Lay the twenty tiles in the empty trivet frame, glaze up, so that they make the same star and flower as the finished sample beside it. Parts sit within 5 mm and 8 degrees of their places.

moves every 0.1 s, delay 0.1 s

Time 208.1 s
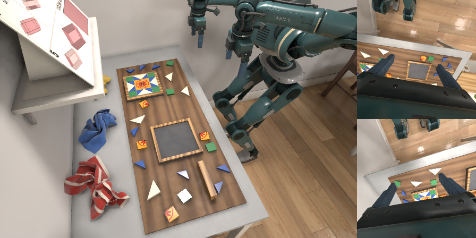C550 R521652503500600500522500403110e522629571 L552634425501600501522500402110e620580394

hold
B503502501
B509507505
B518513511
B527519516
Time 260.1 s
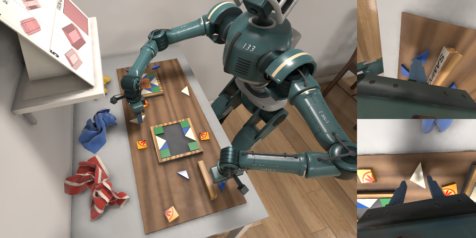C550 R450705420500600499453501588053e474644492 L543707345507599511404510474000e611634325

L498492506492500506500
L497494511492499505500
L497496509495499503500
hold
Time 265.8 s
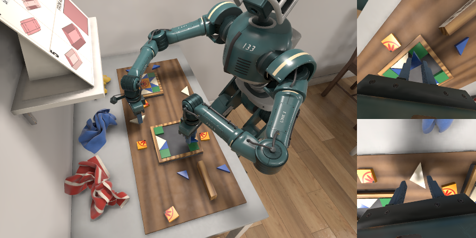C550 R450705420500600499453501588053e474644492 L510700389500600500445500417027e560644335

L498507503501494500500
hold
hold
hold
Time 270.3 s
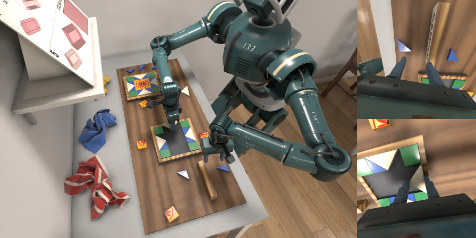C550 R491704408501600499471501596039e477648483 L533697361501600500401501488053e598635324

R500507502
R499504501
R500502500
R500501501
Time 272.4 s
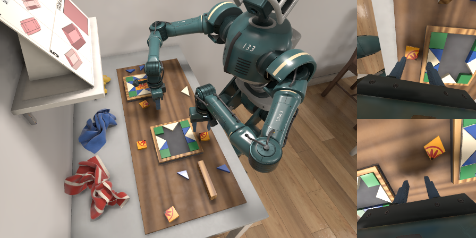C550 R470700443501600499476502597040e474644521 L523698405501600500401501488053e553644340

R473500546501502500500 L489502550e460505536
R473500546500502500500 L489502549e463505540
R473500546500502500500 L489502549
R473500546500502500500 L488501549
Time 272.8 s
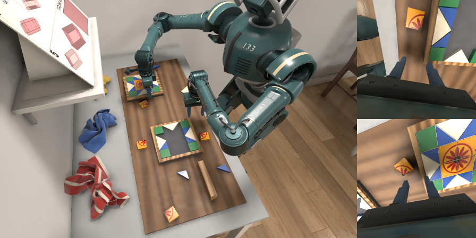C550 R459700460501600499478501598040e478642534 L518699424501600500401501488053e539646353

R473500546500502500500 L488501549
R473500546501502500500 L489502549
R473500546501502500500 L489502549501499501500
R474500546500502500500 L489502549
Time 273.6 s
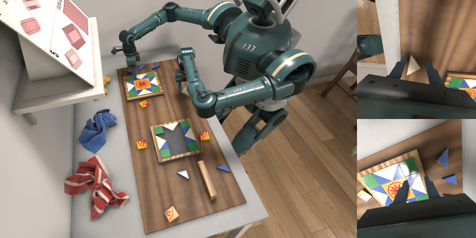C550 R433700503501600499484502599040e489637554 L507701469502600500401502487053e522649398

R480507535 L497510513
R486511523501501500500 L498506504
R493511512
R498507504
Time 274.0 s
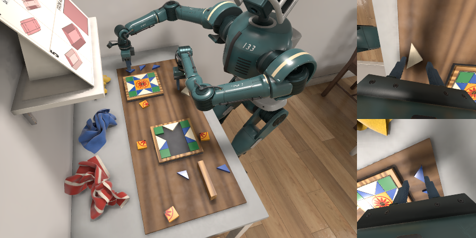C550 R425703516501600498486502599040e489638554 L506705475501600500401501487053e522650401

hold
L500500500
hold
L500501500
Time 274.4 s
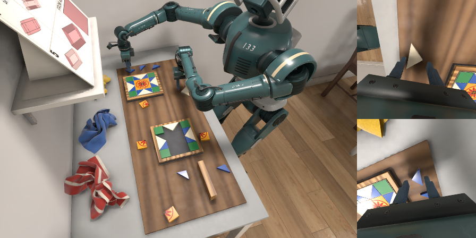C550 R424705517501600499486501599040e489638554 L506705475501600501401501487053e523650401

L502507500
L503513500
L501512499
L500508500
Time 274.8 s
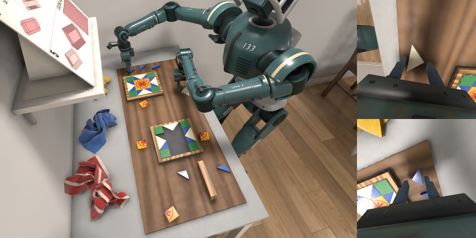C550 R424705517501600499486501599040e489638554 L507708475501600501401501487053e523651401

L500505500
hold
hold
L500500500500500501480
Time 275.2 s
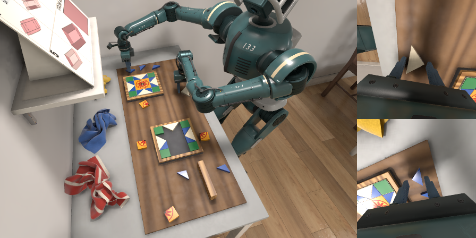C550 R424705517501600499486501599040e489638554 L507710475501600501401501487053e523653401

hold
L500500500500500500500
hold
hold
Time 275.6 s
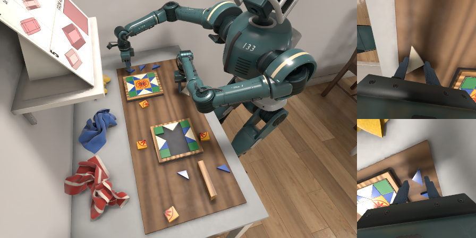C550 R424705517501600499486501599040e489638554 L507710475500600501401501487039e523652401

hold
hold
L500500500500500500490
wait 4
L499493499
L498485497500501500500
L498477488500506500500
L499473477500511500500
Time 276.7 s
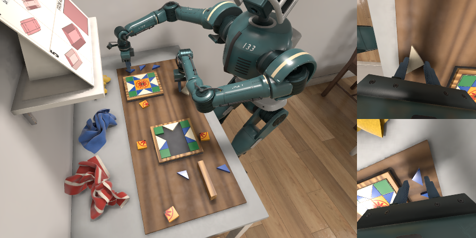C550 R424705517501600499486501599040e489638554 L506706474500600501401500489039e523650398

L498481464500516499500
L497491455499520499500e503489459
L496496451499521500500e507490455
L496499450500521500500e511493455
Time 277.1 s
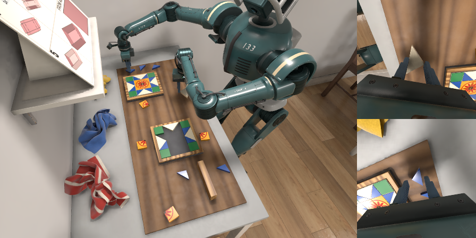C550 R424705517501600499486501599040e489638554 L505699457500600500401500516039e524645381

L496500450500521499500
L496500450499521499500
L496499450499521500500
L496500450500521500500
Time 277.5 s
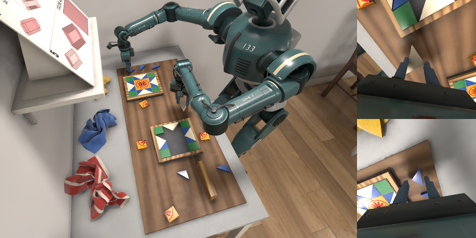C550 R424705517501600499486501599040e489639554 L503698434501600500411500546039e532642362

L496500450500521500500
L496500450500521500500
L496500450499522500500
L496500450499522500500
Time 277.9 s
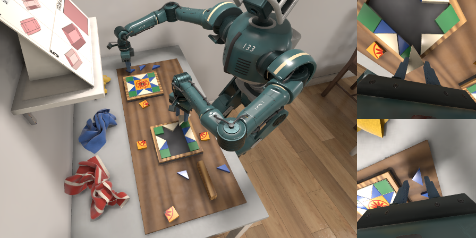C550 R424705517501600499486501599040e489639554 L502699412500600501431500572039e543640346

L496500450500521500500
L496500451500521500500
L496503454499519500500e522492483
L496506460499516500500
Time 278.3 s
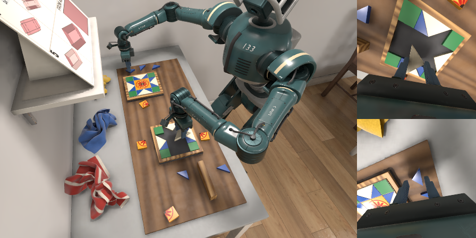C550 R424705517501600499486501599040e489639554 L500699390500600501457500590039e555637337

L498508473500512500500
L499508486500508500500
L499505494499504500500
hold
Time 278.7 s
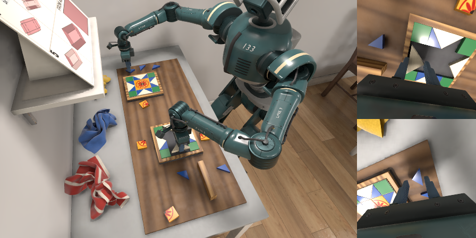C550 R424705517501600499486501599040e489639554 L499702380500600500472500596039e559638335

hold
hold
R500507500500501501500 L501502500501500500500
R501513500 L501504500
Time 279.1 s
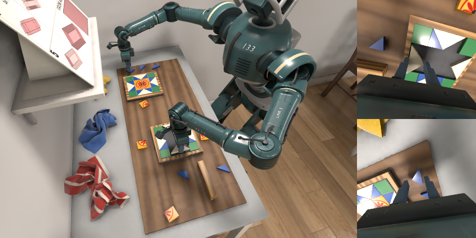C550 R424706517500600499487501599040e489639554 L499703380500600500472500596039e559638335

R501512500500501500500 L500507500501500500500
R500508500500501500480 L500509500
R500505500 L501508499
L501504498
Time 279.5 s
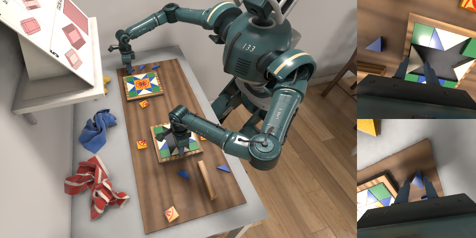C550 R425710517500600499488501599028e489640554 L499706380500600501473499596039e559639335

R500500500 L500502498
L500502500
hold
R500500500500500500490 L500500500
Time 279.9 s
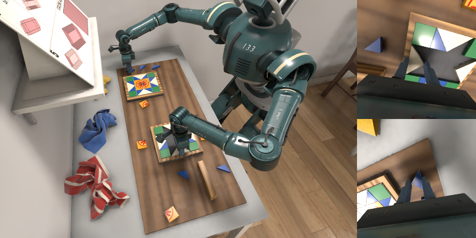C550 R425710517500600499488501599027e489640554 L500707379500600501472499596039e559640334

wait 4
L500500500500500500514
L500500500500500500505
hold
hold
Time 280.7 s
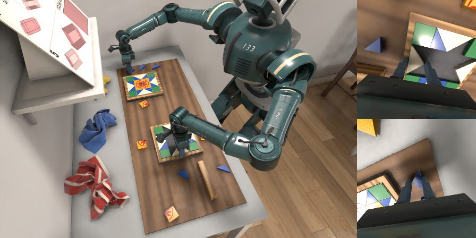C550 R425710517500600499488501599027e489640554 L500707379500600501472499596044e559640334

R500496500 L500496500
R500489499 L500490500
R503480494500498500500 L504487498500495500496
R509473486500495500500 L511489495500485500500
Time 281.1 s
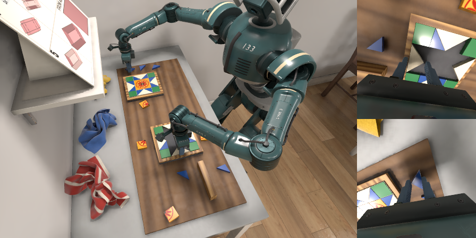C550 R425706516500600499487501599027e489639554 L500703379500600501470499595040e560638334

R517475475500493500500 L518492493500475500500
R523485465500491500500 L522495491500468500500
R527494459500490499500e496496496 L524498490500464500500
R528498456500490499500 L524500490500463500500
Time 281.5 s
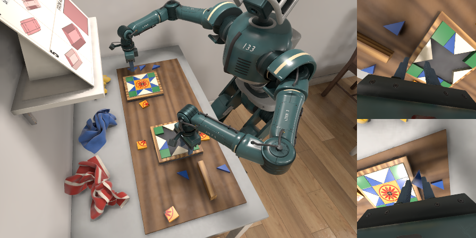C550 R435698502500600499474501596027e489637554 L509701375500600501430499572040e569638329

R528500456499490500500 L524500490500462500500e525497491
R528501457499489500500 L524500490500462500500e525496492
R528501457500489499500 L524500490500463499500
R529500456500490499500 L525501489500463499500
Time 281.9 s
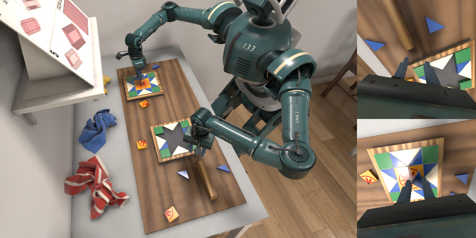C550 R448698483500600499458501591027e485638549 L520701371499600500403499522040e581637326

R529500457500490500500 L524500489500463500500
R528500457500490500500 L524500490500463500500
R528500456500490500500 L524501490500463499500
R528500456500490500500 L524501490500463499500
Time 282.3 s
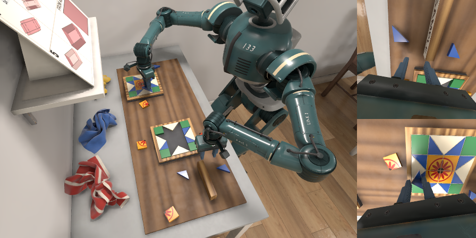C550 R461698463500600499445501583027e479640537 L531701366500600500406500466040e593637324

R528500457499489500500 L524501490500463500500
R529500457499489500500 L524502490500463500500
R529500457500490500500 L523504490501465500500
R528500457500490500500 L520507491501468500500
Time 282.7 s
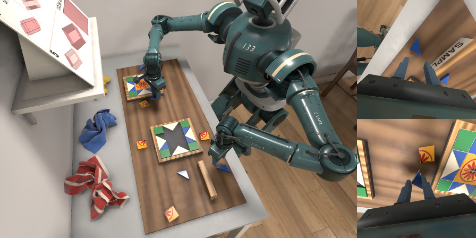C550 R474698445500600499432501573027e474643521 L541702362500600500438500421040e606636325

R528500456500490500500 L515508494500475499500
R529500456500490500500 L508507497500483499500
R529500457499489500500 L503505498500490500500
R528500457499489499500
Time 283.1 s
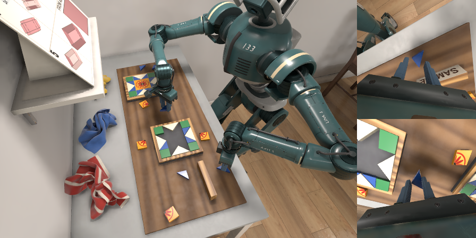C550 R487698425500600499421501561027e473645500 L546705360501600501463501407040e611635325

R527501459500490499500
R525504462500492500500
R519507471499493501500
R512509483499495500500
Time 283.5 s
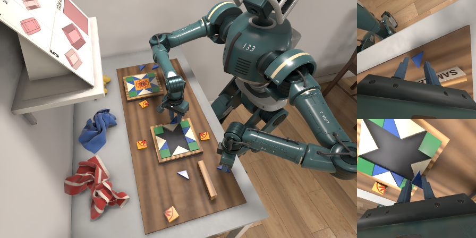C550 R498700410501600500414501550027e477646482 L546705360501600500464501407040e611635325

R505507492
R501504497500499500500
hold
hold
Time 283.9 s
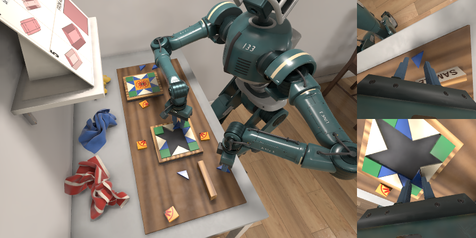C550 R499702407501600499412501548027e478647480 L546705360501600500464501407040e611635325

hold
R501501501 L499507501
R501503501500501500500 L499514502
R500506501 L500513501e495502500
R500507501 L500509500500500500480e498498499
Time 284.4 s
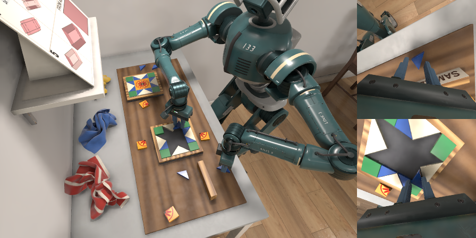C550 R500703408501600499413501549027e478648481 L545709360501600501463501407040e609636325

R500505501
R500504501
R501503501
R501502501
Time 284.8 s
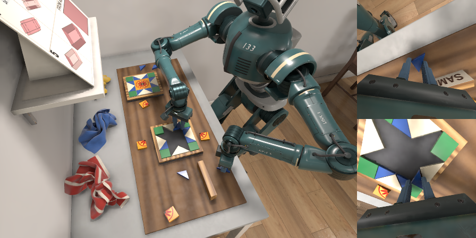C550 R500705408501600499413501549027e478649481 L545710360501600500464501407027e609636325

hold
hold
L500500500500500500490
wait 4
R500500500500500500514
R500500500500500500505
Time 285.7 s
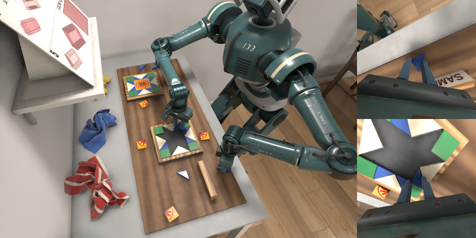C550 R500705408501600499413501549027e478649481 L545710360501600500464501407027e609636325

hold
hold
R500496500 L500496500
R500489500 L500489501
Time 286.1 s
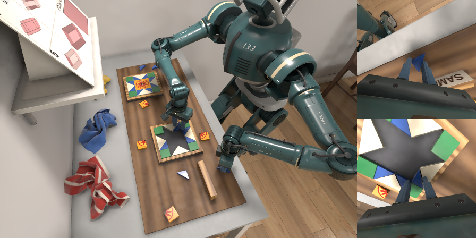C550 R500705408501600499413501549032e478649481 L545710360501600501464501407027e609636325

R495486509500500500508 L491484506
R487489524 L477483514500502500500
R481494537 L464487522500503500500
R479498544500499500500 L457493526500504500500
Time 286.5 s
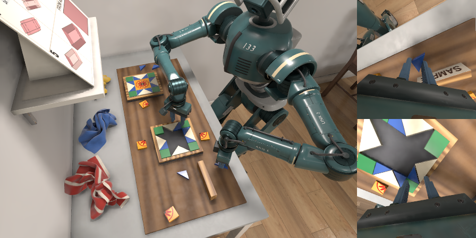C550 R496700415501600499413501549040e475646491 L539703364500600500462501408027e598637324

R478500546 L454497528500505500500
R478500546 L454499529500505500500
R478500545 L456500528500504501500e448505514
R478500545e504492548 L459499525500504501500e454502516
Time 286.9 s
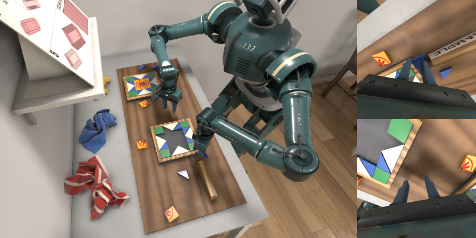C550 R486700435500600499412501548040e473645513 L519702377501600500455501410027e573641329

R478500546501499500500e507490547 L467499520500503501500e464501515
R478500546 L478500513500502501500
R478500546 L488500507
R478500546
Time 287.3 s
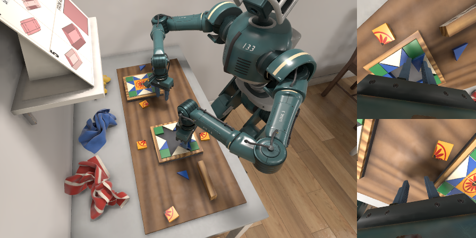C550 R476700455500600499412501547040e478641534 L506702384501600500452501412027e561642334

R478500546500499500500
R478500546
R477500546
R477500546
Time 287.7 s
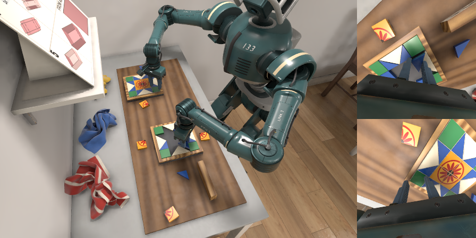C550 R466700476500600499411501546040e486638551 L505702384500600500452500412027e561642334

R478500546
R478500546501499499500
R478500545
R478500545
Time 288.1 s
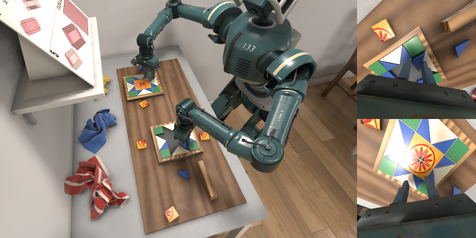C550 R455700496501600499411501546040e495635561 L506702385500600500452500412027e561642334

R478500546
R478500546
R479502543500499500500
R481506540
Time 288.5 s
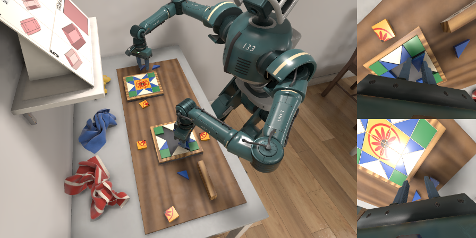C550 R445700516501600499411501546040e501633566 L506702384500600500452500412027e561642334

R486510530
R492511517
R497509507
R499504502
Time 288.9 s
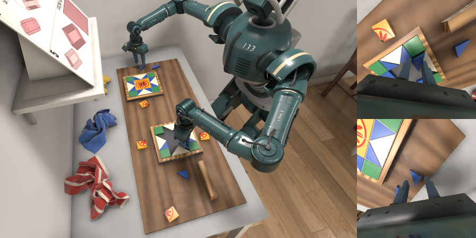C550 R440704527501600499411502545040e502634567 L506702384500600500452500412027e561642334

hold
hold
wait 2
L500501500
L500503500501501499500
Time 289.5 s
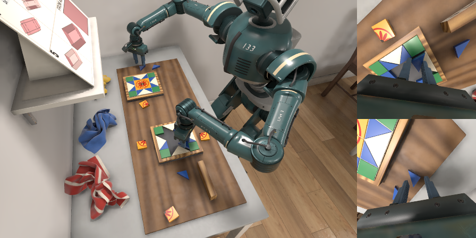C550 R440705527501600499411501545040e502634567 L505702384500600500452500412027e561642334

L500506500
L500507500500500500500
L501506499
L502504498
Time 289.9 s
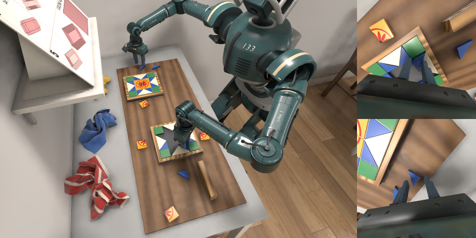C550 R439705527501600499411501545040e502634567 L506705384501600501451501413027e561643334

L501503498
hold
hold
hold
L501500500500500500514
